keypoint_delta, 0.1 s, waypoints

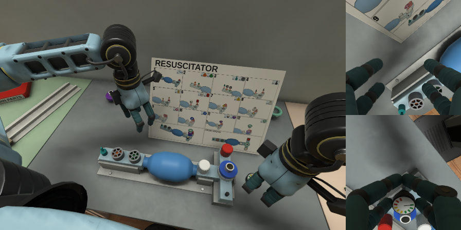R 197 387 113, -2 100 -2, -80 -3 -61, 0, tips 19 -8 130, 19 5 131, -19 23 131, -19 -22 131. L -102 389 310, 1 100 -1, 62 -2 -79, 51, tips 19 34 131, 19 -34 131, -19 -34 131, -19 34 131. Base. Camera 527, 0 77 64, 100 0 0

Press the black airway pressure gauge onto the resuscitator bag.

R473510489505499500501500506t500502499i500497498m500495499r500506498 L465509534495502505501500498t500500500i500500500m500500500r500500500 B500500501
